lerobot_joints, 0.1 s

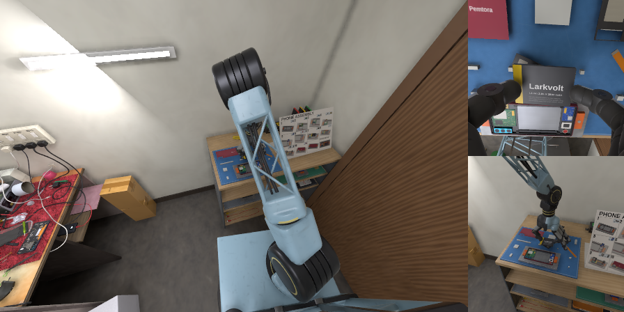R joints -23 43 -30 106 32 39 56, 706 -3 70, 0 -1 -100, 14 -99 1, 59, tips 0 -43 167, 30 114 166, 0 39 166, -30 105 171. Torso joints 522. Camera 17 193 851, 65 -9 -75, -13 -99 0
{"j1.pos": -22.9, "j2.pos": 43.3, "j3.pos": -30.3, "j4.pos": 106.4, "j5.pos": 32.2, "j6.pos": 38.8, "j7.pos": 55.6, "grip.pos": 39, "thumb_x.pos": 0.0, "thumb_y.pos": -42.9, "thumb_z.pos": 167.3, "index_x.pos": 30.3, "index_y.pos": 114.4, "index_z.pos": 165.7, "middle_x.pos": 0.0, "middle_y.pos": 39.2, "middle_z.pos": 166.4, "ring_x.pos": -30.3, "ring_y.pos": 105.0, "ring_z.pos": 171.2, "t1.pos": 522.4}

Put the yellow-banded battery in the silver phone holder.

{"j1.pos": -23.5, "j2.pos": 39.4, "j3.pos": -29.9, "j4.pos": 114.6, "j5.pos": 32.4, "j6.pos": 34.5, "j7.pos": 53.6, "grip.pos": 29, "thumb_x.pos": 0.0, "thumb_y.pos": -39.3, "thumb_z.pos": 166.3, "index_x.pos": 30.3, "index_y.pos": 114.9, "index_z.pos": 165.4, "middle_x.pos": 0.0, "middle_y.pos": 33.7, "middle_z.pos": 164.8, "ring_x.pos": -30.3, "ring_y.pos": 105.9, "ring_z.pos": 170.9, "t1.pos": 522.3}
